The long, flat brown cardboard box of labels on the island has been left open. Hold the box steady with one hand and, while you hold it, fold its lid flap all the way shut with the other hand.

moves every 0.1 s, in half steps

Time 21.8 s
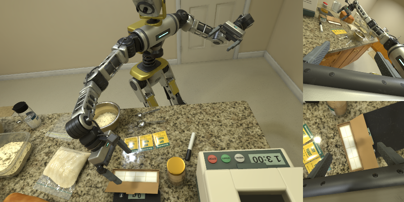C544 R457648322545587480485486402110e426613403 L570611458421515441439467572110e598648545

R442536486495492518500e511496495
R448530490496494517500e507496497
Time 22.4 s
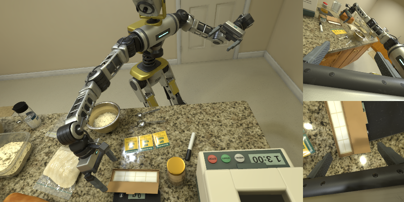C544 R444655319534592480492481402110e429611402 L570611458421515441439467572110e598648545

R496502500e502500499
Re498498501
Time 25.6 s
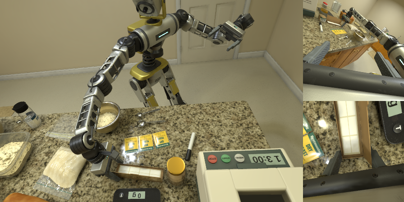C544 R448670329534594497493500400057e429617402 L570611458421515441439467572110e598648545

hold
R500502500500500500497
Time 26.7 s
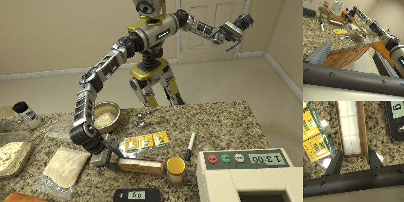C544 R449664336534594497493500400053e419616407 L569612456422517439437467570102e598648545

R523470568 L490516463508488488488
R539476579 L486524449511486484500
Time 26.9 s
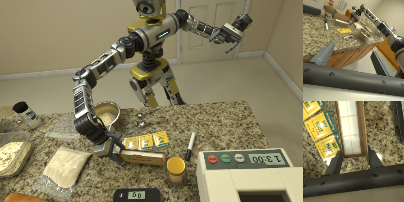C544 R452660343533594497493499400053e410614412 L568614452426523436432468566090e599647543

R553482586 L484530439514482483488
R563488584 L483534436514480483500
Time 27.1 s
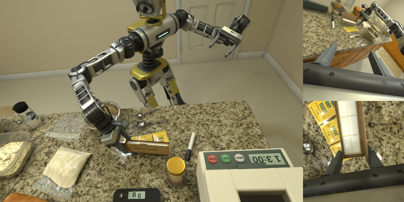C544 R458659353533594497493499400053e404612416 L566618445433532433426469560078e600645540

R569490579 L482534434514482483488
R575494576 L483534431514482483500
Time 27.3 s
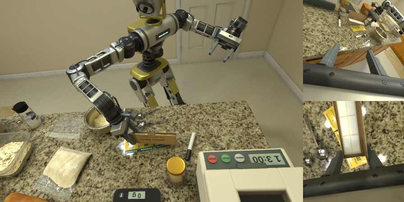C544 R466658362534594497492499400053e402611419 L564622437439539431421471553066e600642536

R577496571 L485534430514480483488
R580498568 L484534433514480481500
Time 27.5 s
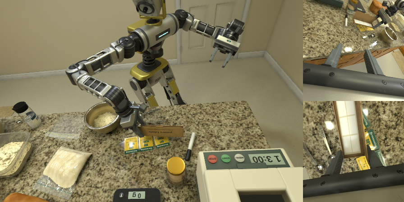C544 R474658370534594497492499400053e401610419 L563625430447547429415473545054e600640530

R583500566 L485534435512482482489
R586502563 L486534434512482484500
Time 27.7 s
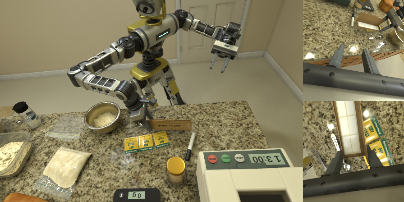C544 R483658377534594497493500400053e403611417 L561629422455553428411477539043e599637524

R587504558 L486536434514482483488
R588506556e544512466 L486536434514482483500e487486466
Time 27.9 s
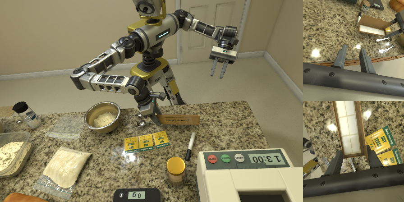C544 R493658383534594497493500400053e407613414 L559633415464560429407481531031e597635517

R589508555 L487536436514480483488e470478437
R590510552 L489534435515480480500e461480432
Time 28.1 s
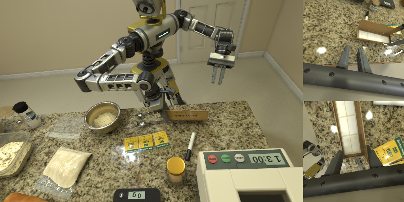C544 R503659389534594497493500400053e413614410 L558637408473566430404486523019e594632511

R587518549 L489536435514482481490e457478432
R583524545 L489536435514482483500e455472437
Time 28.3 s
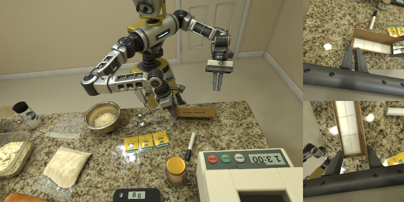C544 R512662395534594497493500400053e421617406 L557641401483571432402492516008e589630503

R571530537 L491534439512484484492
R548534525 L491532445510486487500
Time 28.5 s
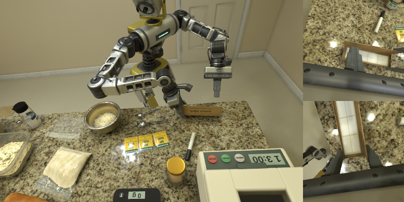C544 R520665399534594497493500400053e428619403 L556645394491575435401497510000e584626496

R526532515 L494534450507490490500
R511528506500500500497 L496542456
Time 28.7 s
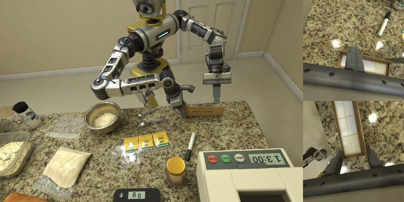C544 R522669400534594497493500400052e431621402 L556649388496577436400500507000e579625491

R504520500 L498546466
L499544483
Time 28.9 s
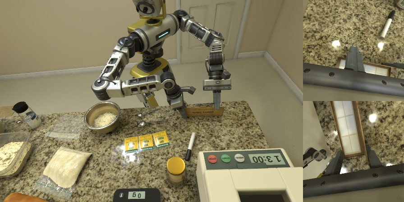C544 R522670400534594497493500400052e431622402 L556654385496577436400500507000e575626489

L498532495
L500516500
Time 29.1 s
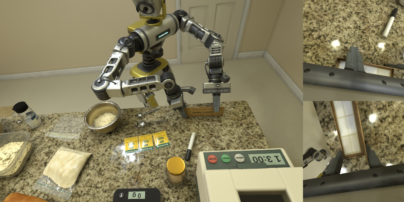C544 R522670400534594497493500400052e431622402 L555657385495577436400500507000e574628489

L500504500
hold
hold
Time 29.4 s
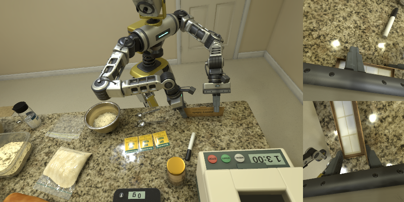C544 R522670400534594497493500400052e431622402 L555657385495577436400500507000e574628489

L499502507
L500504515500502500500
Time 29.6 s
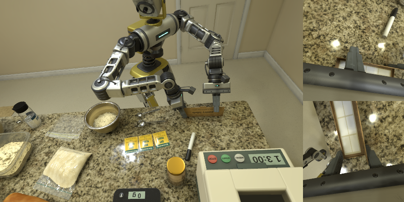C544 R522670400534594498493500400052e431622402 L555657386495577436400500507000e575628490

L502506525
R500502500 L504508533
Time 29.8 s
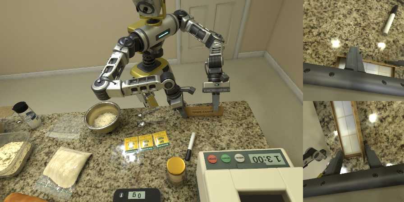C544 R522670400534594498493500400052e431622402 L556658388495577436400500508000e577630492

L503514536
L504520535
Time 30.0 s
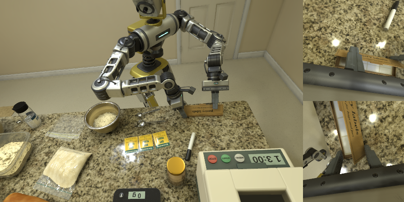C544 R522670400534594497493500400052e431622402 L556659392495576436400500508000e580632495

L504526529
L501530523
